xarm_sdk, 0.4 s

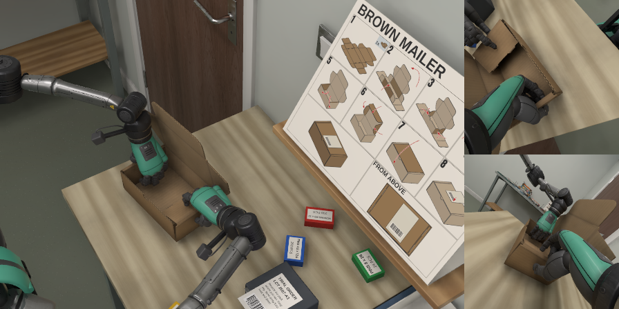R 545 -60 863, -6 50 -87, -12 86 50, 17, tips 16 27 124, 15 75 125, 6 44 71, -10 41 63, -21 40 57. L 501 147 820, -4 41 -91, -11 90 42, 8, tips 16 -36 123, 20 -59 124, 4 -59 125, -12 -58 121, -27 -59 109. Base. Camera 153 -888 2083, 34 57 -74, 85 -52 -1
right.set_servo_cartesian([544.6, -59.6, 863.0, 150.0, 0.8, -172.2])
right.set_gripper_position(152)
right.move_thumb(15.7, 27.1, 124.3)
right.move_index(15.4, 74.8, 125.3)
right.move_middle(6.3, 43.8, 70.7)
right.move_ring(-9.8, 41.0, 63.2)
right.move_little(-21.2, 39.8, 57.3)
left.set_servo_cartesian([501.2, 146.6, 820.3, 155.5, 0.4, -173.3])
left.set_gripper_position(72)
left.move_thumb(16.1, -36.3, 122.6)
left.move_index(20.3, -59.4, 124.0)
left.move_middle(4.0, -59.5, 124.5)
left.move_ring(-12.5, -57.5, 121.2)
left.move_little(-27.3, -59.2, 108.9)
base.move(0.0, 0.0, 0.0)

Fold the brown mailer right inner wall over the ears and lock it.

right.set_servo_cartesian([545.5, -60.4, 859.1, 149.4, 0.7, -171.7])
right.set_gripper_position(9)
right.move_thumb(15.5, 33.3, 122.9)
right.move_index(15.9, 69.2, 124.5)
right.move_middle(6.3, 43.8, 71.1)
right.move_ring(-9.9, 40.6, 63.4)
right.move_little(-21.0, 39.8, 57.8)
left.set_servo_cartesian([500.5, 146.4, 813.2, 153.9, 0.0, -173.3])
left.set_gripper_position(0)
left.move_thumb(16.8, -49.5, 118.9)
left.move_index(20.3, -55.3, 122.9)
left.move_middle(4.5, -56.9, 123.6)
left.move_ring(-12.2, -57.3, 120.5)
left.move_little(-27.6, -58.8, 108.8)
